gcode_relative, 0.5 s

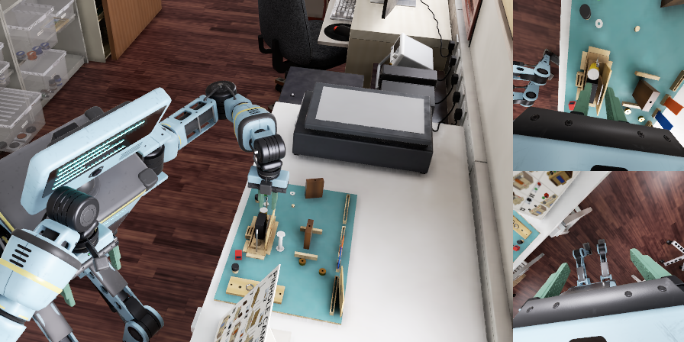R 339 -133 333, 0 0 -100, 0 -100 0, 110. L 351 459 122, 0 1 -100, 90 43 0, 26. Base. Camera 1047 -508 1257, -46 61 -65, 79 62 1

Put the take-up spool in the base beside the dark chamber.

T2 G91 G1 X61.0 Y-27.5 Z-4.6 A0.0 B-0.1 C0.8 S39.8
